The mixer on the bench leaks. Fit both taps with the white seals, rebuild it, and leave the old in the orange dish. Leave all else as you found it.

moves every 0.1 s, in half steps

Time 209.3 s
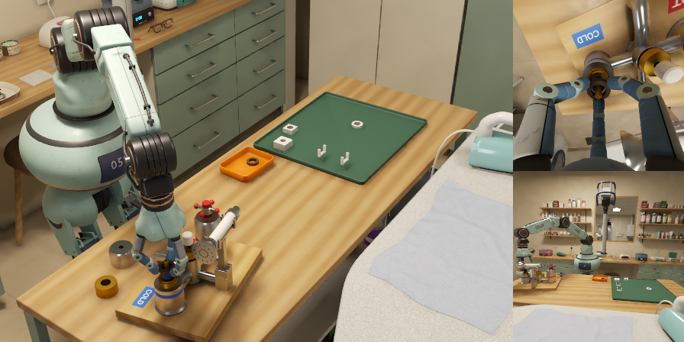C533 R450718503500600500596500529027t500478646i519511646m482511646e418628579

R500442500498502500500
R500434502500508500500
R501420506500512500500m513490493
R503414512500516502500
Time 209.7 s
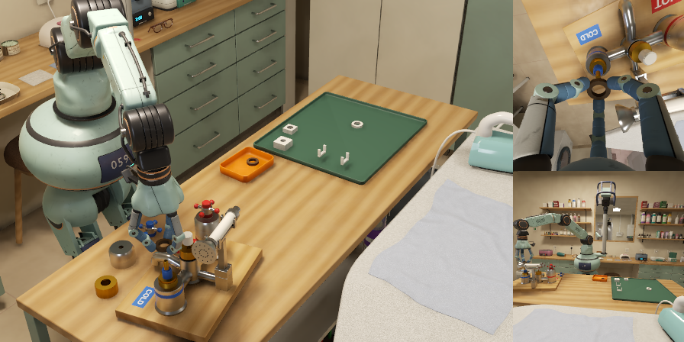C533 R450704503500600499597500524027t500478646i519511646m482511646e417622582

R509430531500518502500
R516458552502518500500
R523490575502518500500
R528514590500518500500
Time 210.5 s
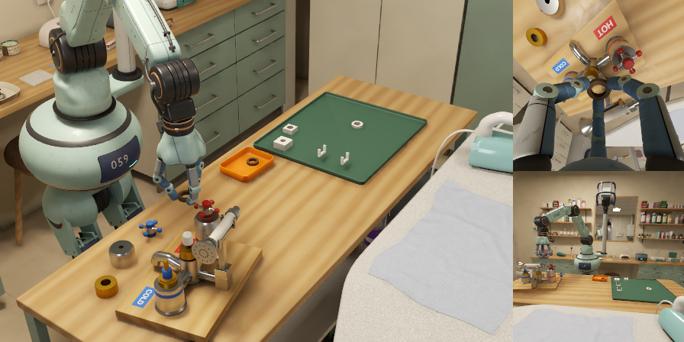C533 R459699536500600499600500497027t500478646i519511646m482510646e418599603

R529526596502516500500
R530524600502516500500
R530524600502518500500
R530526598500518500500
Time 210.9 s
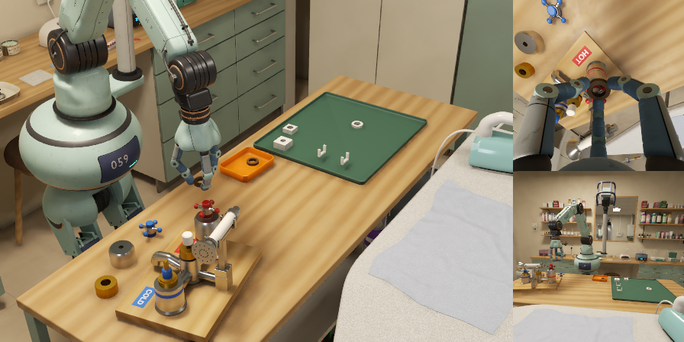C533 R466705557500600499599500484027t500478646i519511646m482510646e420593614

R530526598500518500500
R530524598502516500500
R530524598502516500500
R530526600502518500500
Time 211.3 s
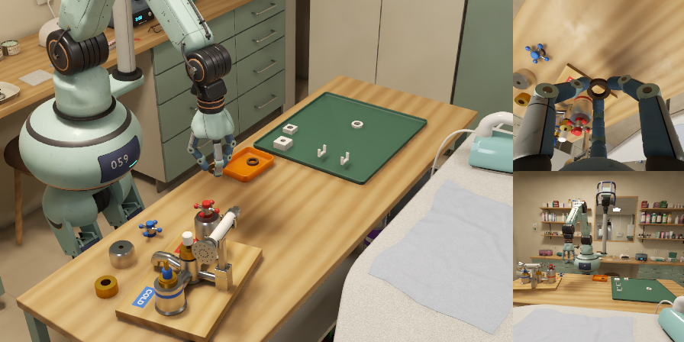C533 R472710579500600499596500472027t500478646i519511646m482510646e423590623

R530526600502518500500
R530526598502516500500
R530526598502516500500
R530526598502518500500
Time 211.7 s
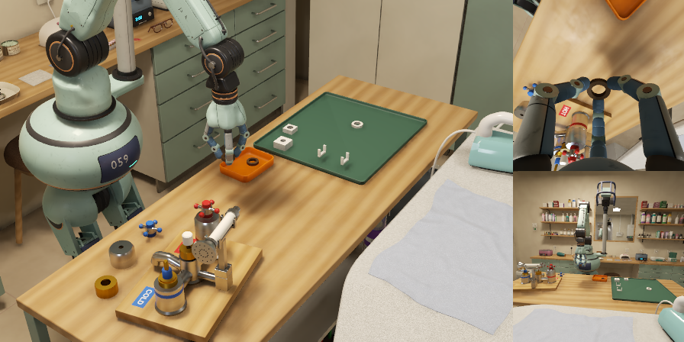C533 R478715598500600499592500461027t500478646i519511646m482510646e427589630

R528524598500518500500
R530524600500518500500
R530526598502516500500
R529530594502516500500
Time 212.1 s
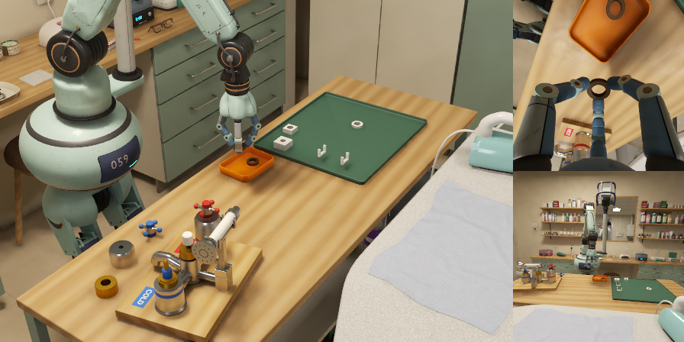C533 R485722623499600499585500448027t500478646i519511646m482510646e433590638

R524544579502518498500
R517554558502518498500
R509552531502512500500
R505542511502508500500
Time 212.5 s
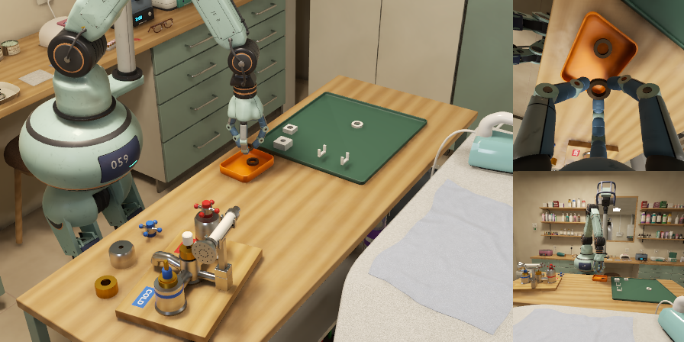C533 R489732636500600499578500438027t500478646i519511646m482510646e442596643

R502522502
hold
R500500498
hold
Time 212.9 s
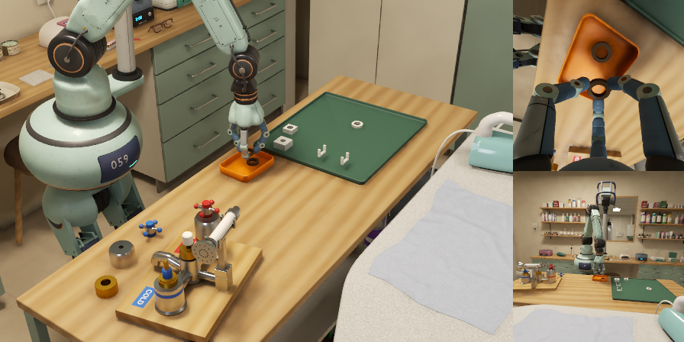C533 R489735636500600500577500436027t500478646i519511646m482510646e444598642

R500502500500502500500t500511496i486494494
R498516500500508500500
R498534498500514500500
R498544498500512500500
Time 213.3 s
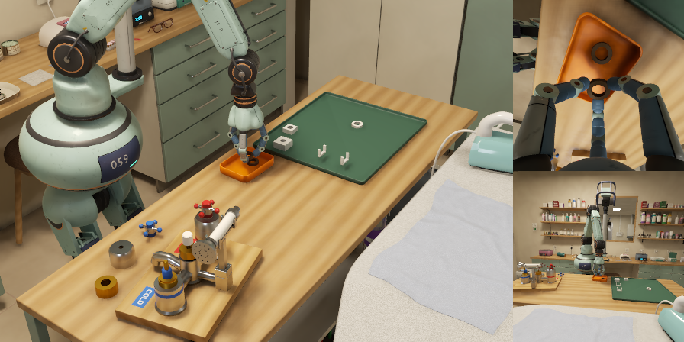C533 R489739636500600500573500432027t500478646i519511646m482510646e446600642

R500544500500506500500
R500538500
R500532500
R500520500
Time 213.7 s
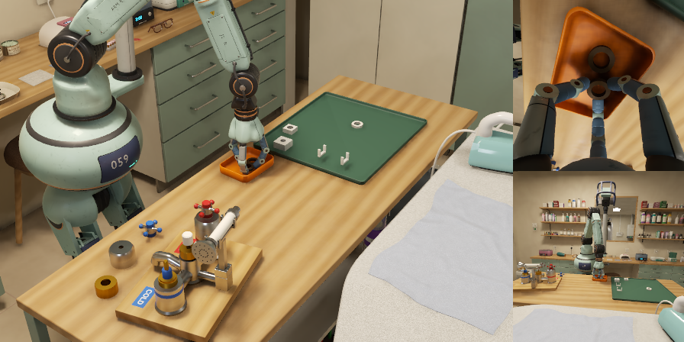C533 R489746636500600500572500430027t500478647i519511646m482510646e452606641

hold
Ri488492494m514492493
hold
Rt500508497i490494496m511494495
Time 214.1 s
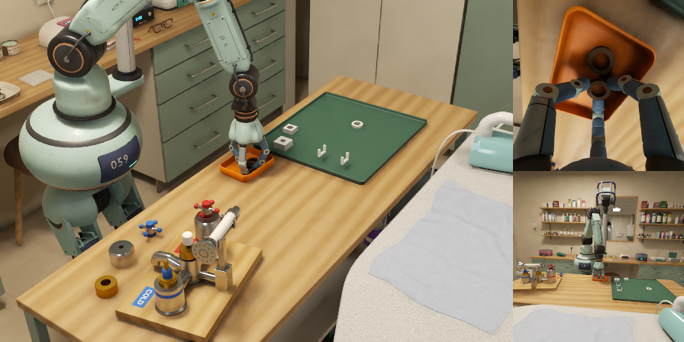C533 R489747636500600500572500430027t500478646i519511646m482510646e452606641

R500502500t500503499i496498499m504498499
R500500500t500499500i501501500m499500500
Rt500497500i502502500m497501500
Rt500496500i503502500m497501500
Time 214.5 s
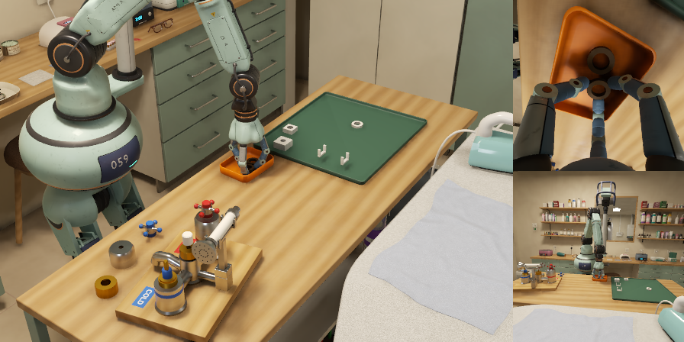C533 R489747636500600500572500430031t500476647i521512646m481511646e452606641

Rt500497500
Rm498501500
Ri501501500m498501500
R500498500t500499500m498501500
R498484500
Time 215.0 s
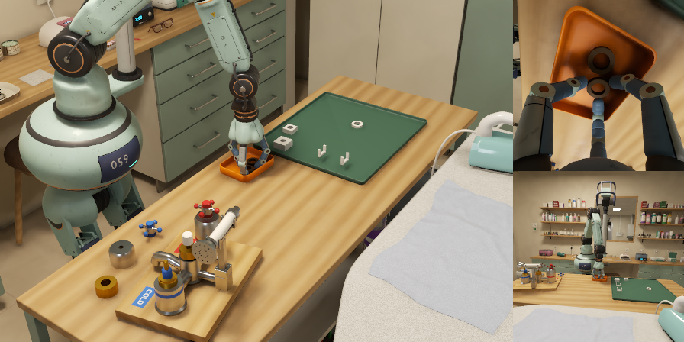C533 R489747636500600500572500430036t500474646i522513646m478512646e452606641

R498466500m499501500
R500448500
R500440500
R500446500
